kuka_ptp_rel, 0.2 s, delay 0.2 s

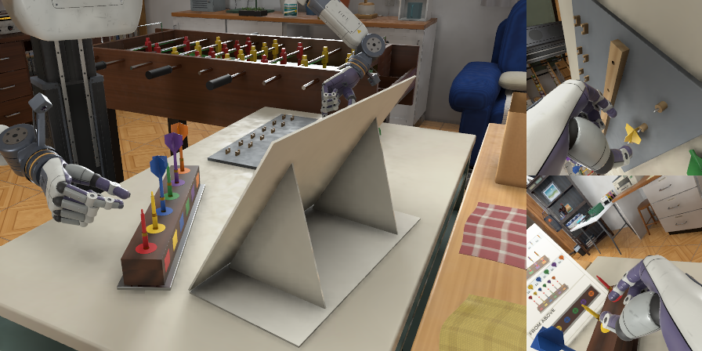R joints 4 34 -32 102 -34 -23 148, 583 -165 105, 63 73 -28, 76 -65 0, 7, tips 15 31 124, 15 63 126, 7 43 74, -10 40 66, -22 39 59. L joints 60 78 -107 56 -25 82 -43, 374 551 54, 59 -54 -59, 80 50 33, 28, tips 16 -17 124, 15 -76 125, 7 -43 74, -10 -40 66, -21 -40 59. Torso joints 727. Base. Camera 1279 -425 448, -72 57 -40, 62 78 0

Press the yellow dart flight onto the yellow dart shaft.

R: PTP_REL {A1 0.06, A2 0.02, A3 -0.04, A4 -0.02, A5 0.06, A6 -0.03, A7 -0.02}
R: GRIP(7.8)
L: PTP_REL {A1 0.35, A2 -1.98, A3 -1.23, A4 -1.36, A5 0.70, A6 -0.31, A7 0.30}
